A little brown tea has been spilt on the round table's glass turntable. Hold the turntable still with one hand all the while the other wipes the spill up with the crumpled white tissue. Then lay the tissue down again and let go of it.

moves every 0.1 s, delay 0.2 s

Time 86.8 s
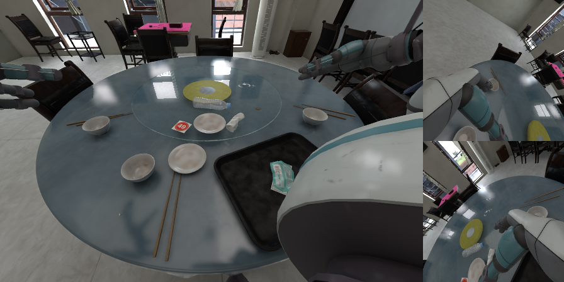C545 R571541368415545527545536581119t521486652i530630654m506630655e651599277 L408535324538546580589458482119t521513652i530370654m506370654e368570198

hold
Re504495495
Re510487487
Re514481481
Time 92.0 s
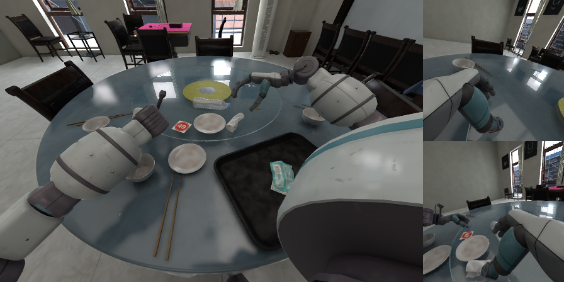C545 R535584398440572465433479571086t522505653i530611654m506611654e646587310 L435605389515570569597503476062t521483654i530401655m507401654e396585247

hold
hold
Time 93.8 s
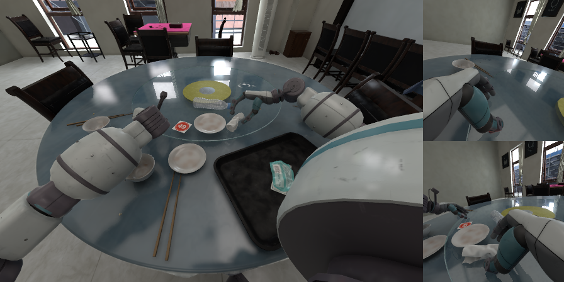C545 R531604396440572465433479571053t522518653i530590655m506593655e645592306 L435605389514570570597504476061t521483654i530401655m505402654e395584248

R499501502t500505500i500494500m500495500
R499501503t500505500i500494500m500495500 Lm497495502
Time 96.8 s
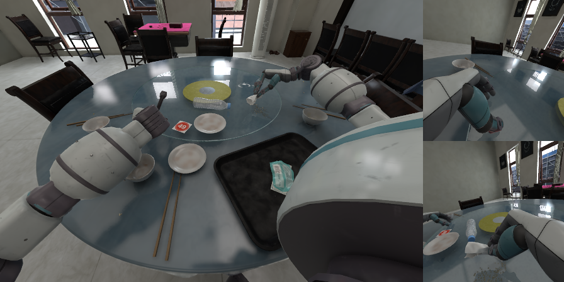C545 R561592432440571464433479571000t521548654i530563655m507561654e638579328 L435605389515570570597504476062t521483654i530401655m505401654e395584247

R506501509
hold
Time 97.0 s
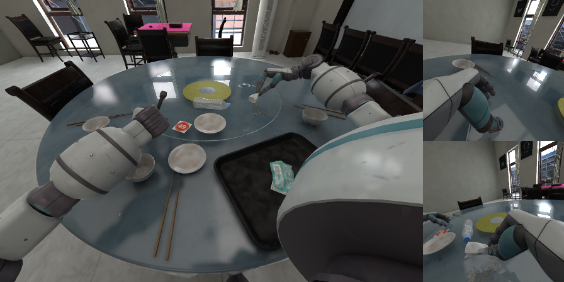C545 R564592436440571464433479571000t521548654i530563655m507561654e637577330 L435605389515570569597504476062t521483654i530401655m505402654e395584247

Lm499497501
hold
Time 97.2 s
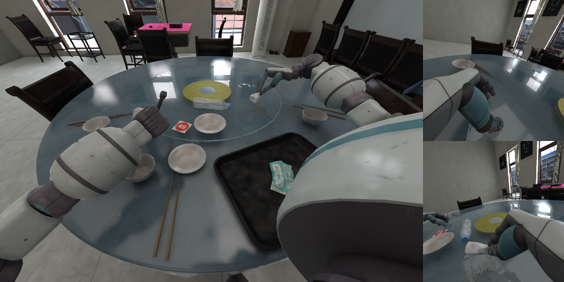C545 R565592437440571464433479571000t521548654i530563655m507561654e637577330 L435605389515570570597504476062t521483654i530401655m505402654e395584247

hold
R498506508
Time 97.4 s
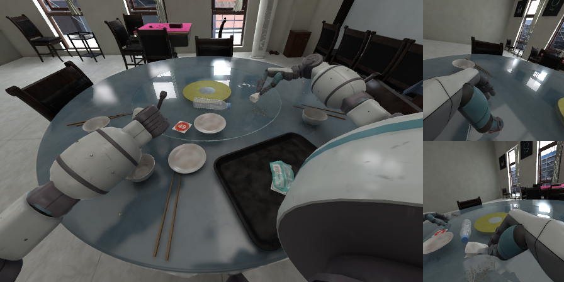C545 R565592436440571464433479571000t521548654i530563655m507561654e637577330 L435605389515570569597504476062t521483654i530401655m506401654e395584247

R497511515
R495515522
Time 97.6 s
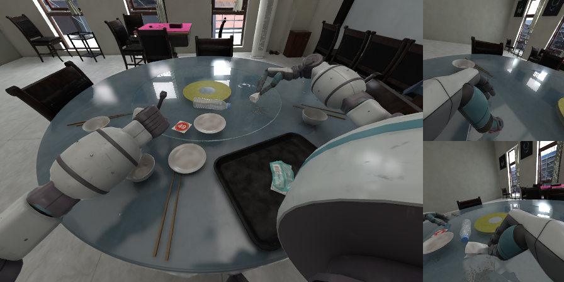C545 R565593437440571464433479571000t521548654i530563655m507561654e637577330 L435605389515570569597504476062t521483654i530401655m506401654e395584247

R495519524
R497523517
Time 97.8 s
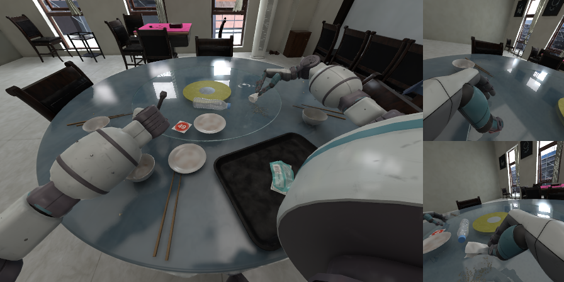C545 R564596442440571464433479571000t521548654i530563655m507561654e634575335 L435605389515570569597504476062t521483654i530401655m506401654e395584247

R502525507
R512519494e505508491 Lm497497502
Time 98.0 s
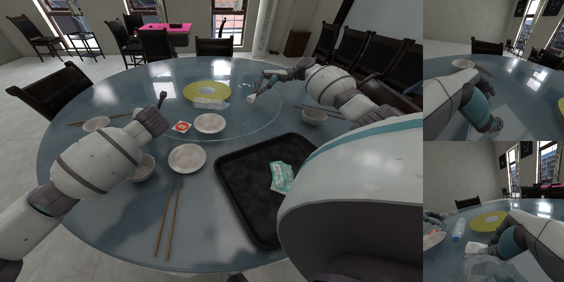C545 R563599445440571464433480571000t521548654i530563655m507561654e633574337 L435605389515570569597504476062t521483654i530401655m506401654e395584247

R521509485501501499500e513510482 L500506501
R525503480e516510477
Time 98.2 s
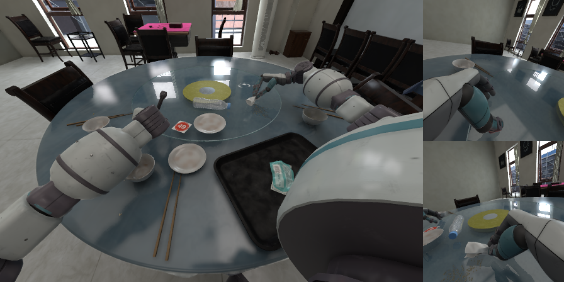C545 R564604445440571464433479571000t521548654i530563655m507561654e631574338 L435605389514571569597504476062t521483654i530401655m506401654e395584247

R525500479e514510478
R524501478e514509477 Lm498499501
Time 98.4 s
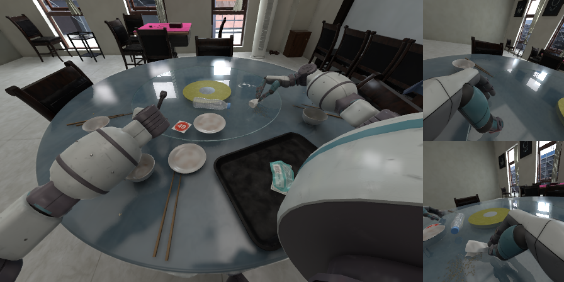C545 R569605442440572465433479571000t521548654i530563655m507561654e634576335 L435605389514570569597504476062t521483654i530401655m506400655e395584247

R523501477500499500500 L499507501
R521501476 Lm498499500
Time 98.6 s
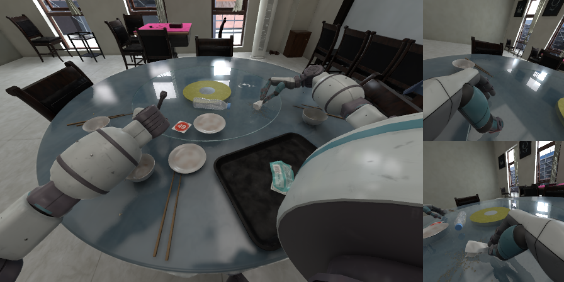C545 R574605437440572465433479572000t521548654i530563655m507561654e637579330 L435605389515570569597504476062t521483654i530401655m506400655e395584248

R518500474
R513500472
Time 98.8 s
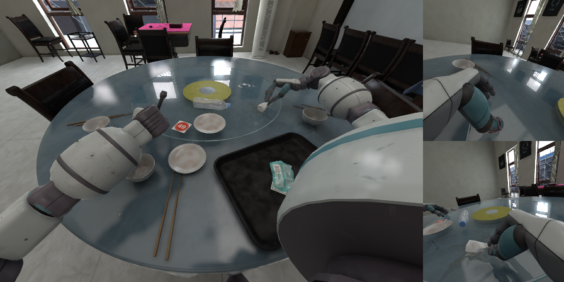C545 R580605431440572465433479571000t521548654i530563655m507561654e641582322 L435605389514570569597504476062t521483654i530401655m506400655e395584247

R507501471
R495501475500500500500e510508476 Lm498500501
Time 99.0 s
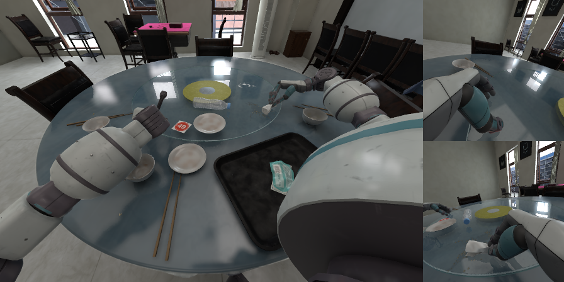C545 R583605426440572465433479571000t521548654i530563655m507561654e642583319 L435605389515570569597504476062t521483654i530401655m506400654e395584247

R484500482
R477500497
